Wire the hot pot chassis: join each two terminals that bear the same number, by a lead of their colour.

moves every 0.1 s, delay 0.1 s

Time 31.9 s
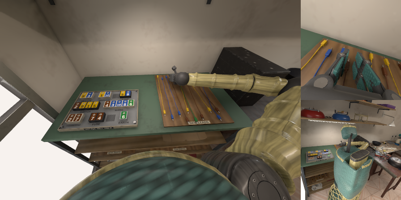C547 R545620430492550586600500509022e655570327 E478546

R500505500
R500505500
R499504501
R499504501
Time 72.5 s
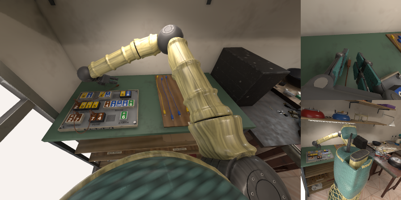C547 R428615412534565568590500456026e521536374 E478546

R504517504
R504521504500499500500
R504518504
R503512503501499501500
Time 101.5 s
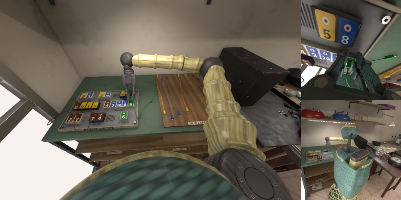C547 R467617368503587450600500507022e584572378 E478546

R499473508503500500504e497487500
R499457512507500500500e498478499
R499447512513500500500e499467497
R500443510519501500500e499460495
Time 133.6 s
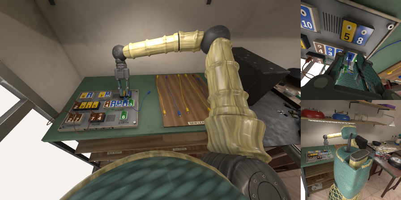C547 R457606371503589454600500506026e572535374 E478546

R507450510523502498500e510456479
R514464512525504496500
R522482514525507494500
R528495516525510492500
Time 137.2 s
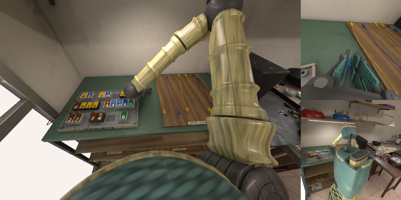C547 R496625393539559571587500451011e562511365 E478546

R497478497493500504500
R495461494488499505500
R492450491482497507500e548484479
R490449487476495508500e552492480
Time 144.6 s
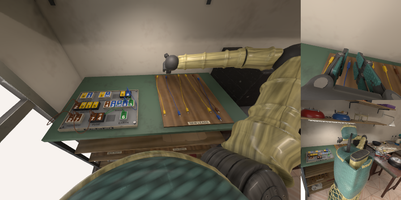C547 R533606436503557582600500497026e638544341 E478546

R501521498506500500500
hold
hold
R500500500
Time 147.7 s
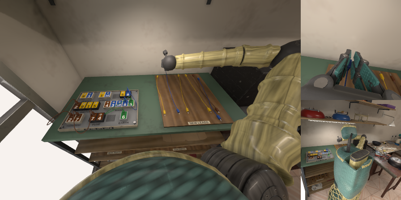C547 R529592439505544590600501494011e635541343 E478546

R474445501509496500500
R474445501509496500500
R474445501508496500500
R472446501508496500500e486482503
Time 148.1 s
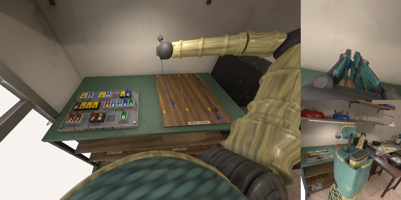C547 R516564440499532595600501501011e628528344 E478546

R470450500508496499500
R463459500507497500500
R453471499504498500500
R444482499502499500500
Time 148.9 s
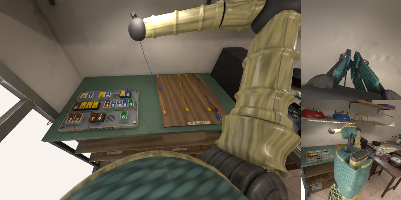C547 R478540440494521598600500506011e596510354 E478546

R451504496494500499500
R466517494488499499500
R483533493481499499500
R495544492475500499500
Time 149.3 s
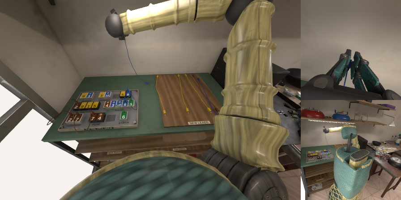C547 R456544438494534594600499506011e575506360 E478546

R501549491472500498500
R502546485471500498500
R503539476471500498500
R504531466471500498500
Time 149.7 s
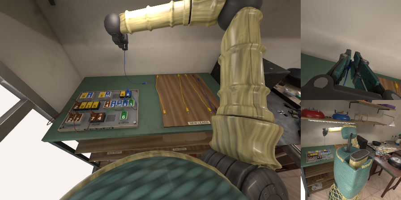C547 R455562434496566575600499506011e574511362 E478546

R504523457472500498500e504512506
R505520452472500498500e504513506
R505520451472500498500e503513506
R505520451473501498500e502514507
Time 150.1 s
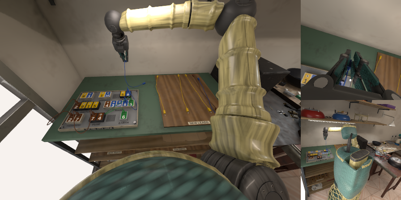C547 R457574416497591541600500507011e575516365 E478546

R505521451473501498500
R505522451473500498500
R505523450473500498500
R504523449474500497500
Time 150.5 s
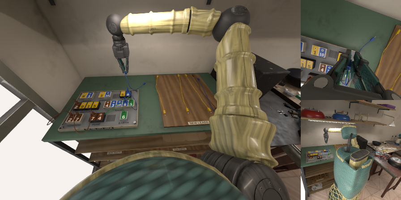C547 R459583394500600502600500507011e577522368 E478546

R503524449475500498500e501525510
R499524456478500498500e498527511
R492523466481500498500
R482522477485500499500
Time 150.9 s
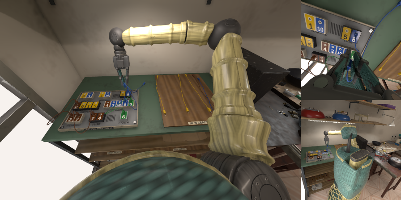C547 R460593373502594467600500507011e576532372 E478546

R474521488490501499500
R475516495495501499500
R482511498497500500500
R490506499
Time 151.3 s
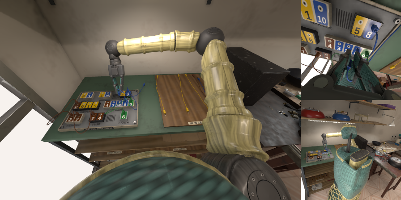C547 R450602366504587451600499506011e566539376 E478546

hold
hold
hold
hold
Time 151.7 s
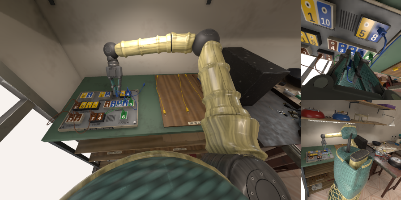C547 R448604366503587450600500507011e564540377 E478546

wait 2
R500507500
R500514500
R501519500499500500500
R501519500
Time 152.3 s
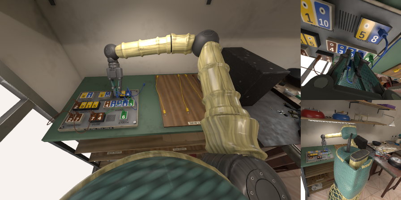C547 R448607367504587450600500507011e563541378 E478546

R500515500
R500511499e500508502
R500508499
R500505500
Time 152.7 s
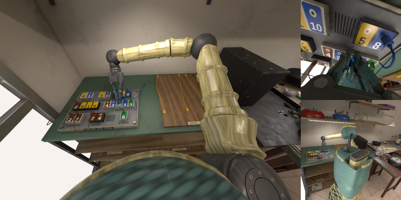C547 R448614367504586450600500507011e563545379 E478546

R500504500
hold
hold
hold
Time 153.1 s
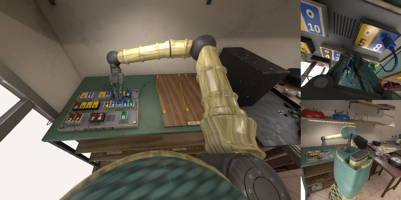C547 R448615367503586449600500506011e563546379 E478546

R500505499
R500509499501500500500
R500511499502500500500
R500513499
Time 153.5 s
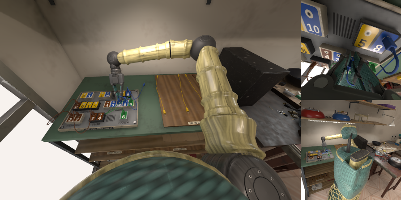C547 R448616367503586450600500506011e563547379 E478546

R500513499
R500509499
R500505499
R500501500501500500500
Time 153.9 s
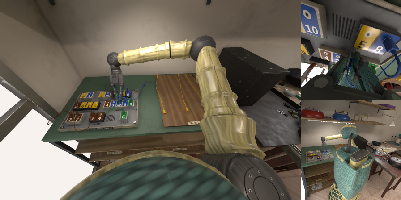C547 R448617367503586449600500506011e563547379 E478546

R500500500
hold
hold
R500500500500500499511
hold
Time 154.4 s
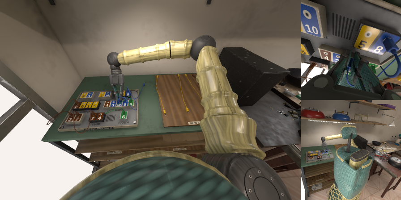C547 R448617367503586449600500506011e563547379 E478546

hold
hold
R500496501
R499488504
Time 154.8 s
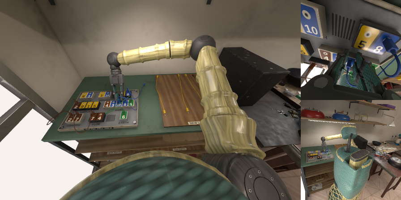C547 R448617367504586449600500506022e563546379 E478546

R499474508503500501504
R498458512507500501500e502477494
R499447513513500501500e503467490
R501443513519500501500
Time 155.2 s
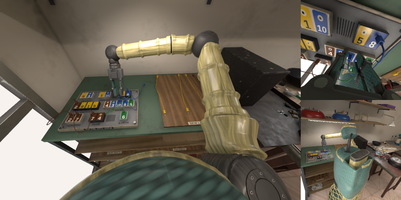C547 R448606370503589454600500506026e564541377 E478546

R507450516523501500500
R514464522526502498500
R522481530527504497500
R528495535528505496500e520478485
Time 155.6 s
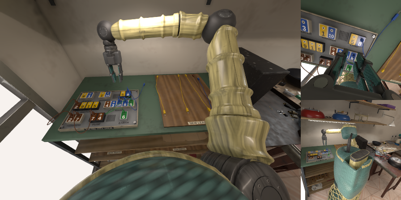C547 R452584380503600491600497504026e570519368 E478546

R532503537529506496500
R532506537529506497500
R532507536529506498500
R533508535529506498500
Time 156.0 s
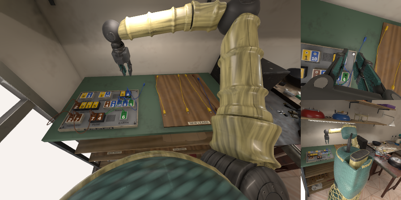C547 R464584394508596528600493493026e577513363 E478546

R532509534528505499500e517499494
R530512533528504499500e515505498
R525522527525504499500
R517535517520503499500
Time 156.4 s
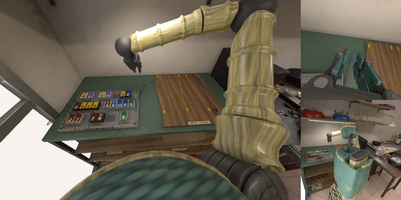C547 R478588409513576564599497483026e585512360 E478546

R510545509515503499500
R504552502510502498500
R500548498506501498500
R499533498504501499500
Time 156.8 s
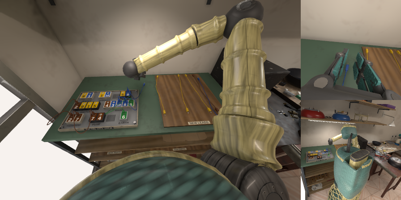C547 R483609414518558580598499478026e578521367 E478546

R500518498503501500500
R501507499501500500500
R500502499
hold
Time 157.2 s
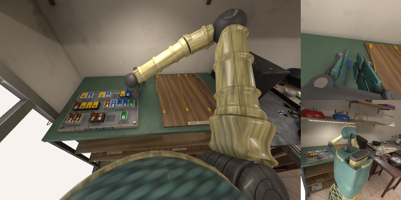C547 R484616414519555582597500478026e576523368 E478546

hold
hold
hold
R502508503500499500496
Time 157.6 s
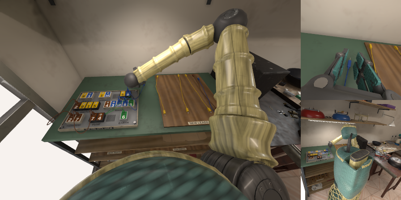C547 R483616414519555582597500478026e576523368 E478546

R504516506
R505519508500499500500
R504517507501499500500
R503512505501499500500
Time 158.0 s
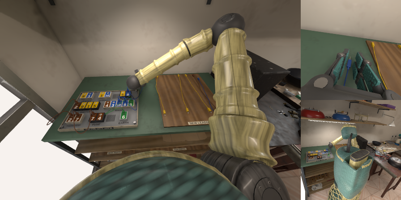C547 R485622416518555582598500479022e577526370 E478546

R501507503
R501503501
hold
hold
R500501500499500500490
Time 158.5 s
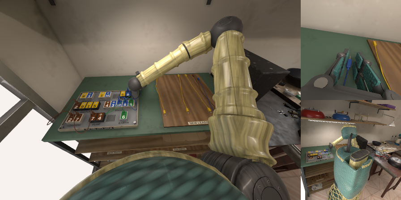C547 R486625418517554582598500480022e577529371 E478546

R500501500499500500490
R500501500500500500490
R500501500500500500488
hold
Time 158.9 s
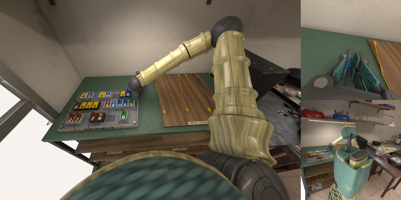C547 R486625418517554582598500480012e577529371 E478546

hold
R499499499
R498491498497500500500
R497479497494500501500
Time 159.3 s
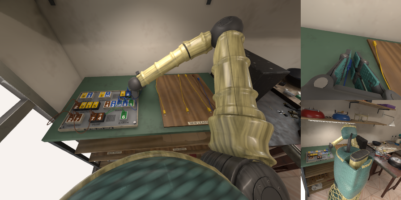C547 R486625418517555582598500480011e577529370 E478546

R494462495489500502500
R490451492483499503500
R483444490479497503500
R477442488478496503500e509481487
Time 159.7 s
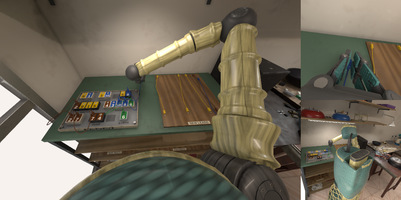C547 R483610415515568572598500481011e583521365 E478546

R473444487477496503500
R471449487476495503500
R466460484475495503500
R460472480475495503500
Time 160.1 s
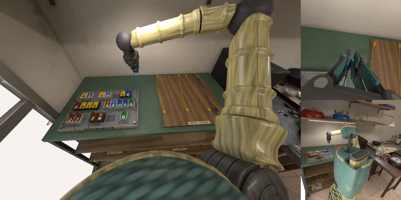C547 R470584409506591541599499489011e581513361 E478546

R454486477476495502500e464508514
R451497476475496502500
R454508479474496501500
R458516482473495501500
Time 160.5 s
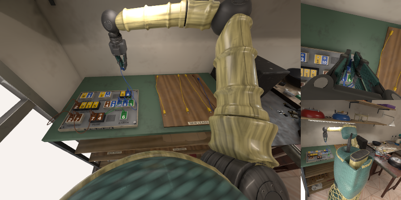C547 R453578400502600510600499495011e569515366 E478546

R463526487472495500500
R468534491472495500500
R470537492475496500500
R472535491480497500500
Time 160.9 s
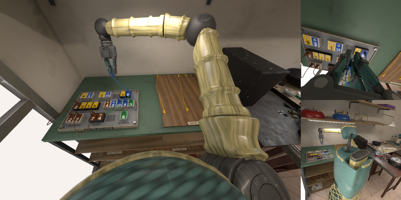C547 R437588394502595469600499503011e550530374 E478546

R474529489486498500500
R477524488492499500500
R484517491496500500500
R490510494498501500500
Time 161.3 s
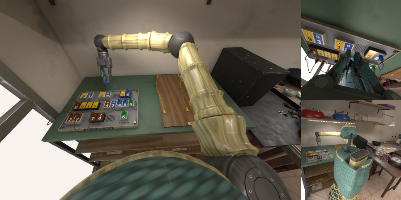C547 R425602390504585448600500507011e535543378 E478546

R496505497
R499502499500500500500
hold
hold
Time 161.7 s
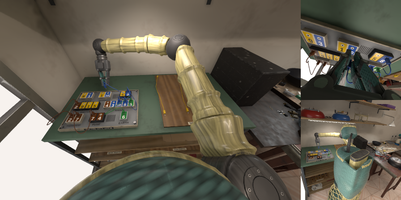C547 R423605389503584446600500507011e533545379 E478546

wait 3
R500506500
R500513500
R500518500e500512503
R500519500
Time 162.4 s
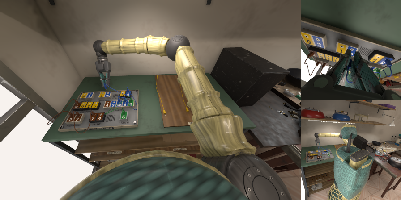C547 R423607389504584446600500507011e533547379 E478546

R500516500
R500510500
R500507500
R500506500
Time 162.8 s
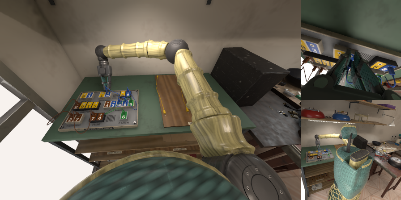C547 R423614389503584446600500507011e533551380 E478546

hold
hold
hold
R500506499501500500500
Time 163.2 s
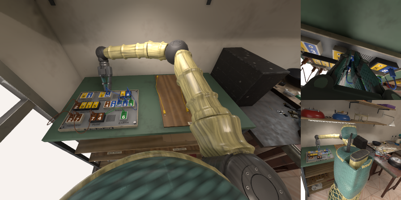C547 R423615389503584446600500507011e533552380 E478546

R500510499502500500500
R500511499
R500514499502500500500
hold
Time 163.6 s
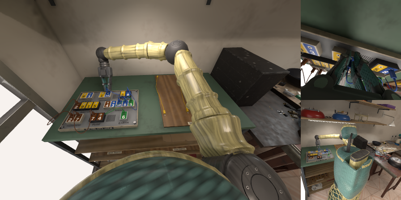C547 R423617389503584446600500506011e533552380 E478546

hold
R500505500501500500500
R500501500
R500500500501500500500
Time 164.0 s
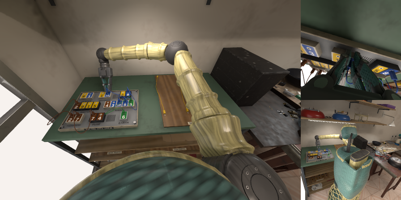C547 R423617389503584446600500506011e533552380 E478546

hold
hold
R500500500500499499511
hold
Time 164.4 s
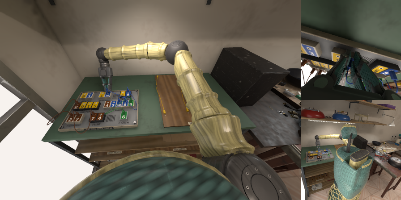C547 R423617389503584446600500507011e533552380 E478546

R499500499500500500500
R500500499
R500495502
R499487505501500500500
